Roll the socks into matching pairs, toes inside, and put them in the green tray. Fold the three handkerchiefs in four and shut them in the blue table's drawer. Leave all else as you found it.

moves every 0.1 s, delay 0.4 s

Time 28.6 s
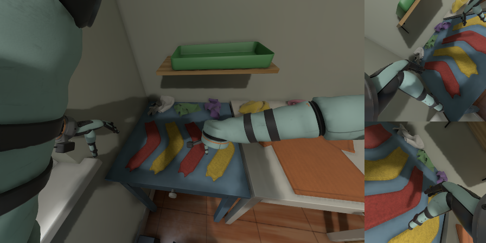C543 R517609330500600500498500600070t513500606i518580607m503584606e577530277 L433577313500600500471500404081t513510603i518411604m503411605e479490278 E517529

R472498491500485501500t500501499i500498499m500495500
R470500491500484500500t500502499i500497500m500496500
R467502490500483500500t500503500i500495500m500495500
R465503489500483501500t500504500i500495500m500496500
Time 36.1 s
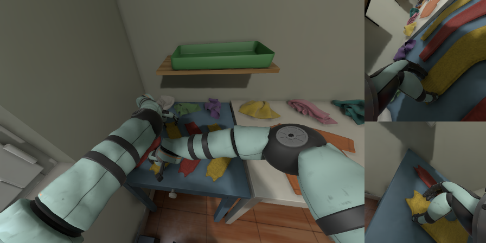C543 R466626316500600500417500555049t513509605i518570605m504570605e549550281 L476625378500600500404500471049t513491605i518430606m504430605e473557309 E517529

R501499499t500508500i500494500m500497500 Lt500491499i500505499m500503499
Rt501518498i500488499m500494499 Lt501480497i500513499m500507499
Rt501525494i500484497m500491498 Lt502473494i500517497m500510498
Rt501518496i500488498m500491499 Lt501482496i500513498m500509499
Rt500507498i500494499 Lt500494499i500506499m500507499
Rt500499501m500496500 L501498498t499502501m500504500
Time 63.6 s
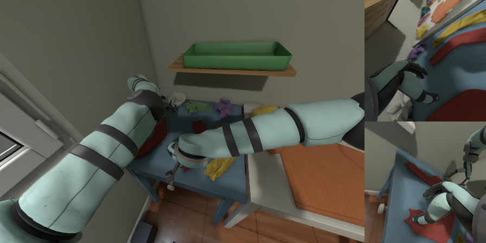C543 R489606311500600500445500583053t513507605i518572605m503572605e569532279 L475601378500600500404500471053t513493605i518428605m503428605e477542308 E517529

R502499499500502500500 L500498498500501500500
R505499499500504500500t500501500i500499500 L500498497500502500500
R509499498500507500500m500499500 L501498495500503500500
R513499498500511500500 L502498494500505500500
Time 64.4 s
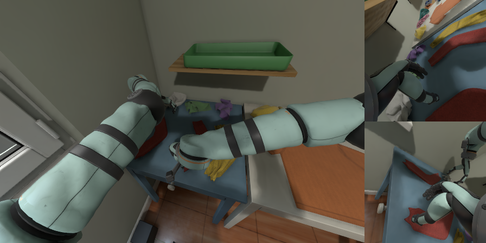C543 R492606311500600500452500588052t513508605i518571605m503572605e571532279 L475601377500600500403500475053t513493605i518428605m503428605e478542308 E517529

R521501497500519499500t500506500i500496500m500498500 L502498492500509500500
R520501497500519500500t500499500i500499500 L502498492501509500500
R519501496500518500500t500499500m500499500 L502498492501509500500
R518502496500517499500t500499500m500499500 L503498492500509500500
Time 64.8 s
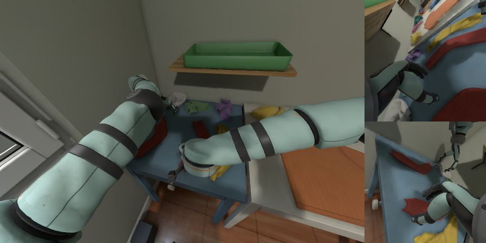C543 R500607310499600500475500597048t513510605i518570605m503571605e573530278 L476601374500600500401500487053t513493605i518428605m503428605e477541308 E517529

R516502496500516499500m500499500 L503498492500509500500
R514502495501516499500 L502499492500509500500
R514503495501517499500t500504500i500497500m500498500 L502500491500509500500
R514504495502518499500t500501500i500499500 L502500490500510500500
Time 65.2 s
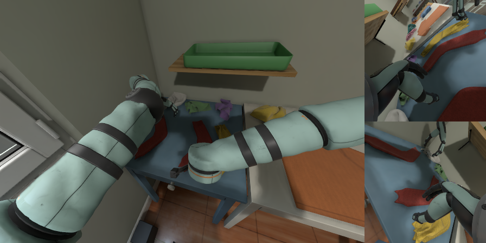C543 R509608309499600500503500600046t513510605i518568605m503569605e574529278 L477601372500600501400500501053t513493605i518428605m503428605e477541308 E517529

R514505495502519499500t500506500i500496500m500498500 L502500490500511500500
R514506494502519499500t500500499i500499500 L503500490499510500500
R513507494503517498500 L503501491499510500500
R513508495503516498500t500499500m500499500e488501502 L503501491500510500500
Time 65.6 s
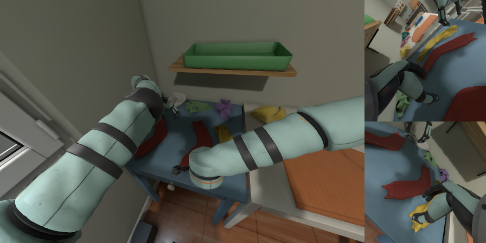C543 R515610308500600501529499596043t513512605i518567605m503568605e572529278 L478602368500600501401500515053t513493605i518428605m503428605e477540308 E517529

R511508496502514498500 L502500492500508500500
R509507497501512498500 L501500493500507500500
R506508497501509499500 L501500494500505500500
R504509498501505499500 L501499496500503500500e501508500
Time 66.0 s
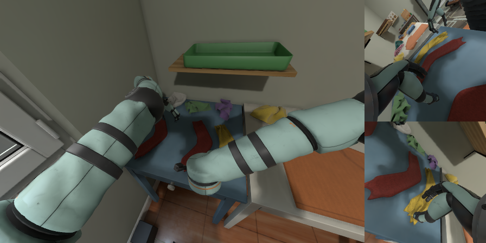C543 R521614306503600505554494584040t513513604i518565605m503566605e568529279 L479603365500600500405500531053t513493605i518428605m503428605e477540308 E517529

R502510498
R500511498500501500500e494507502
R500511499e493504501
R500510499e494505501
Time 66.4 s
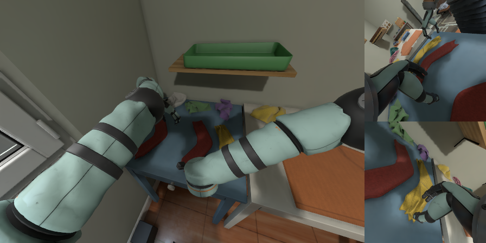C543 R525618305506600506567492574040t513513605i518565605m503566605e565532280 L479604363501600500408501540053t513493605i518428605m503428605e478541308 E517529

R500508499
R500506499
R501504499
R501503499
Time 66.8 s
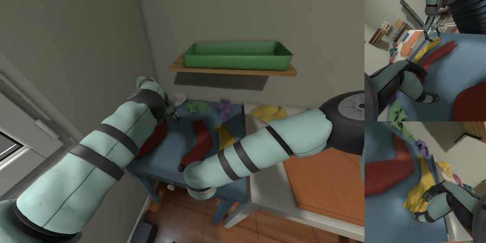C543 R525623305506600506568491573040t513513605i518565605m503566605e562534280 L480604363501600500409501540053t513493605i518428605m503428605e478541307 E517529

hold
Rt500499500
hold
hold
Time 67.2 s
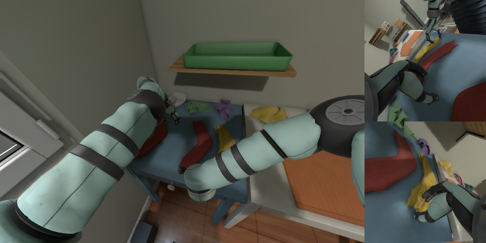C543 R525626305506600506568491573040t513514604i518565605m503566605e562536281 L480604363501600500409501540053t513493605i518428605m503428605e478542308 E517529

hold
hold
hold
L500499499
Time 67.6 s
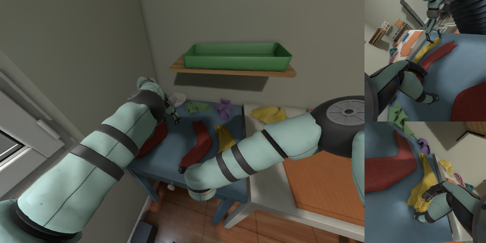C543 R525626305505600506568492573040t513513604i518566605m503566605e562536281 L480604363501600500409501540053t513493605i518428605m503428605e478542308 E517529

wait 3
Rt500502500i500498500m500499500
Rt500510499i500493499m500497499
Rt501518497i500488498m500494499
Rt502524495i499486497m500492498
Rt502521495i499488498m500492499
Rt501514495i499489497m500492499
Rt500502500i500495500m500496501
Rt498481505i501510503m500505503
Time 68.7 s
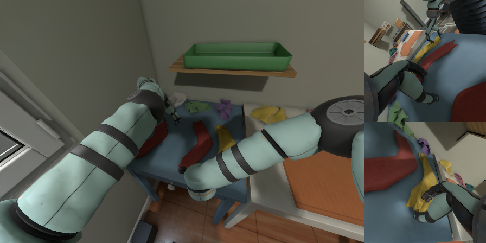C543 R525626305506600506568492573025t513522603i518558604m503562604e562536281 L479604363501600500409501540053t513493605i518428605m503428605e478542308 E517529

Rt498478505i501511503
Rt498480504i501512502m500507503
Rt499489501i501510501
Rt500491501m500504501
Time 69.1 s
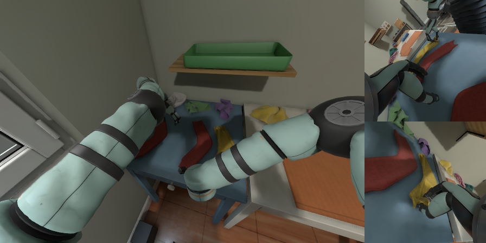C543 R525626305506600507568491573005t514536600i517551603m503555603e561536281 L479604363501600500409501540053t513493605i518428605m503428605e478542308 E517529

Rt500494501i500501500m500501501
R501502499t500499501
Rt501511498i499491498m500496499
R501503499t502522494i499484496m500493498
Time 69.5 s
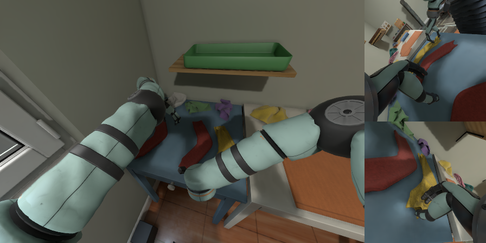C543 R525626305506600507568491573029t512520604i518563606m503559605e562536281 L479604363501600500409501540053t513493605i518428605m503428605e478542308 E517529

Rt504530488i499479493m500490496
Rt503525489i499483494m500491497
Rt502516492i500487496m501493498
Rm501494499
Rt502516492i500486495m501494499
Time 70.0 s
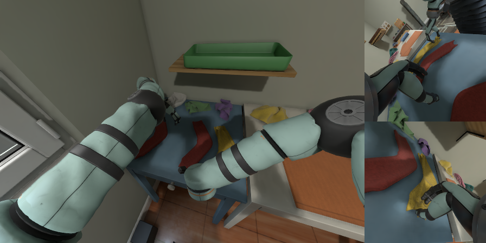C543 R525626306506600506568491573010t513532602i517554604m503555604e562536281 L479604363501600500409501540053t513493605i518428605m503428605e478542308 E517529

R501500499t502517491i499485494m500494499
Rt502518491m500493498
Rt502519490i498484494
Rm500493498
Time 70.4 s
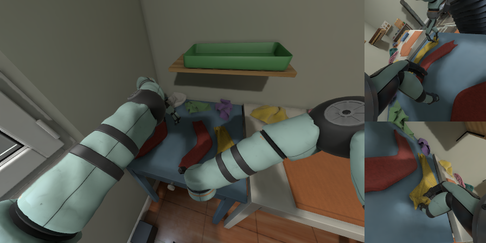C543 R525626305506600507568491573000t514537600i518550603m504550602e562536281 L479604363501600500409501540053t513493605i518428605m503428605e478542308 E517529

Rt503520490i498483493
R501501499m500493498
Rt503521489
R502501499i501482492m501493497
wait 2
Rt504522488
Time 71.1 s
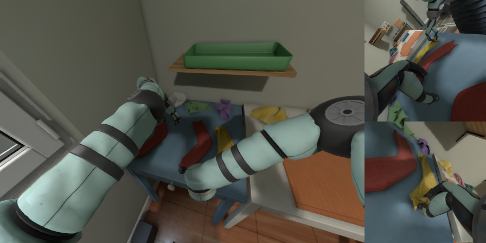C543 R525626306506600507568491573000t512537601i515550604m503547603e562536281 L479604363501600500409501540053t513493605i518428605m503428605e478542308 E517529

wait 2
R502499499498500502500
R502498500495500504500
R503495501492500507500m500492497
R503492501490500510500
R504491502488500512500
R504491503487500513500i502481492
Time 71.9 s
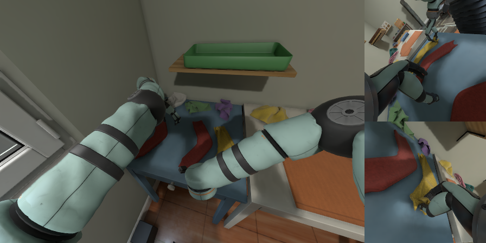C543 R526626306504600504568494573000t512537601i515550604m504547603e565536281 L479604363501600500409501540053t513493605i518428605m503428605e478542308 E517529

R503492503487500513500
R504493503488500512500
R504495503489500511500t503523488m501493497
R504496503489500510500m501493497
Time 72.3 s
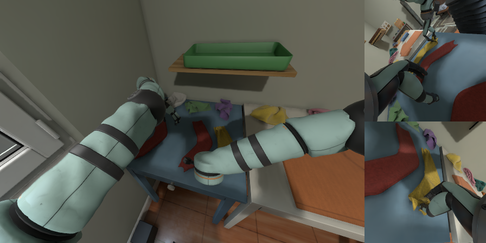C543 R526623306489599488567516572000t512537602i514550604m503547603e578536278 L479604363501600500409501540053t513493605i518428605m503428605e478542308 E517529

R504496503489500510500
R504497503489500511500t503523487i498481491m500492496
R505498504489500511500
R505498504489500511500
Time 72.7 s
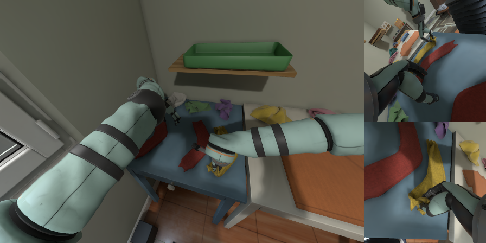C543 R527621307472591470562540567000t514537602i519549605m503546603e587540275 L479604363501600500409501540053t513493605i518428605m503428605e478542308 E517529

R505498504489500510500i501480491
R505499504489500510500
R505501504488500511500t504524487
R505502504487500512500
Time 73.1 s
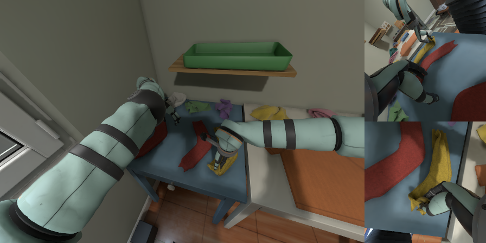C543 R528620309459579456554561558000t512538602i515550605m503545603e592544273 L479604363501600500409501540053t513493605i518428605m503428605e478542307 E517529

R505503504487500512500
R505504505488500512500i500480491
R505504505488500512500t504525486
R505504503489500510500m501492497
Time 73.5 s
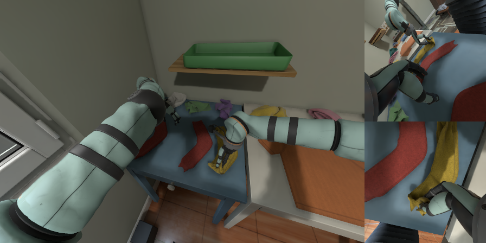C543 R530620311447562442542578545000t513537602i516549605m503545603e593551273 L479604363501600500409500540053t513493605i518428605m503428605e478542307 E517529

R503502502492500507500
R502501501496500505500i498480491
R501500499498500503500i498479490
Rt503526485
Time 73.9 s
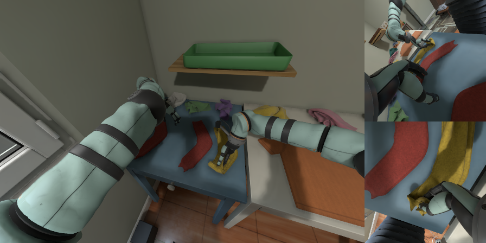C543 R532621313438539432527592529000t514537603i518549605m503544603e589558274 L479604363500600500409500540053t513493605i518428605m503428605e478541307 E517529

Rm501494497
hold
hold
hold
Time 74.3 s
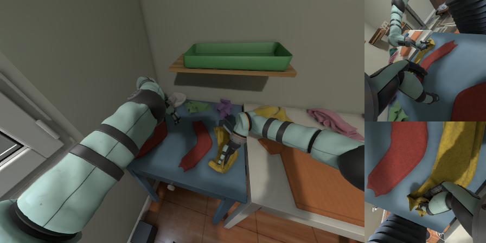C543 R533622314435531430520595523000t515537603i519548605m503542603e588560275 L479604363501600500409500540053t513493605i518428605m503428605e478542307 E517529

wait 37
R503499501
R506499505
R508500507
R509500508
R507500507
R504499504
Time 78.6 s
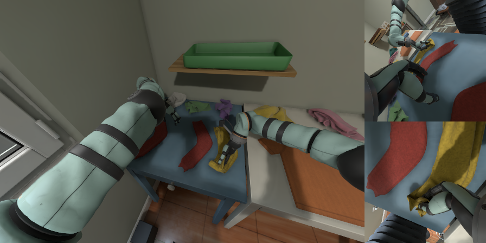C543 R534622315436531430521595523000t514537603i519548605m503542603e587560275 L479604363501600500409501540053t513493605i518428605m503428605e478542308 E517529

R502499501t501519490i498484493m501498498
R502498499500500499500t499505498i499493498m501503501
R501497499501500499500t498491501i499502500m500510502
R500497499t498493501i498500500m501508502
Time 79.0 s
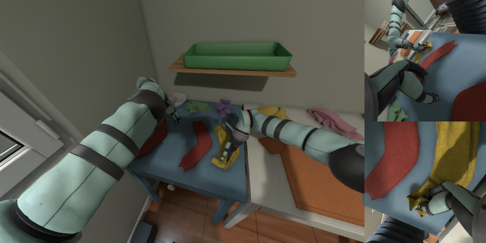C543 R537622318435531430521595523000t514537603i519548605m503541603e584561276 L479604363501600500409500540053t513493605i518428605m503428605e478542308 E517529

R500496498501500499500t498486501i498507500m501514502
R501496498501500499500t499494501i499503500m501510502
R501497499501500499500t500492501i500507500m501515501
R502497501501500499500t500499500i501502500m500511500
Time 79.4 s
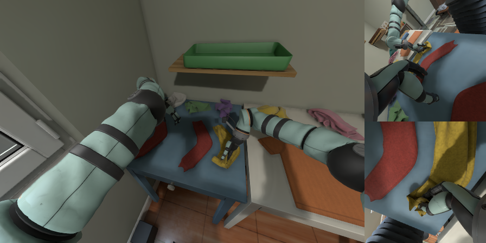C543 R538622319436532430522595524000t514534603i518549605m503544604e584560276 L479604363501600500409501540053t513493605i518428605m503428605e478542308 E517529

R505496504502500499500t500496500i501506500m500514500
R508496507502500499500t500499500i501502500m500510500
R511495509502500499500t500496500i500504500m500511500
R511494510502500498500
